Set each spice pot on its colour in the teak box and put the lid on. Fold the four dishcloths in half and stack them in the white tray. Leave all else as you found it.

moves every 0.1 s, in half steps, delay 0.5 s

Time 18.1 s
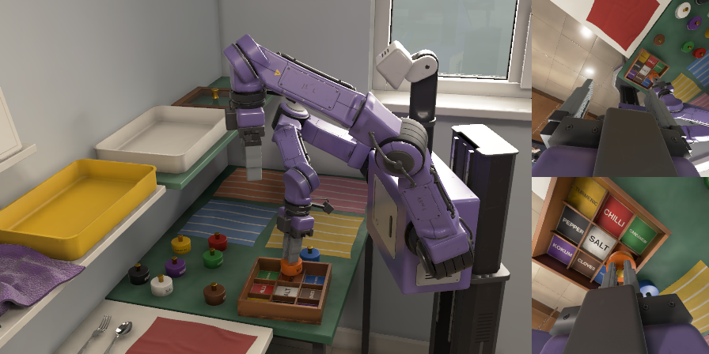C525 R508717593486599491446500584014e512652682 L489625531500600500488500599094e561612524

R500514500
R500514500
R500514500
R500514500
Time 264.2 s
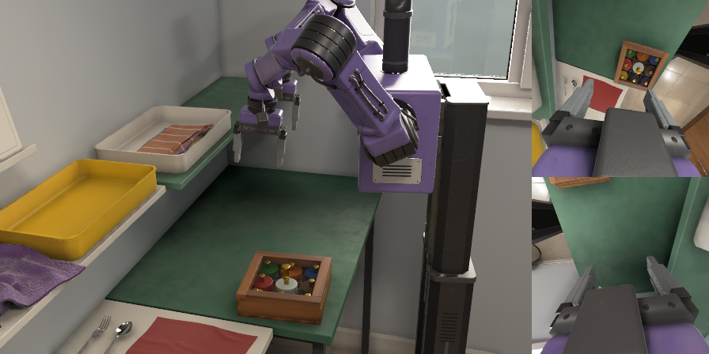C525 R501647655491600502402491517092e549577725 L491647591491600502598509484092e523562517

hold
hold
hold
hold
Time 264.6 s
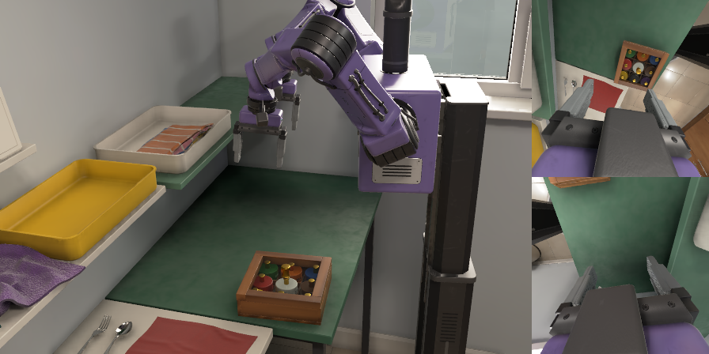C525 R501647655491600502402491517092e549577725 L491647591491600502598509484092e523562517

done
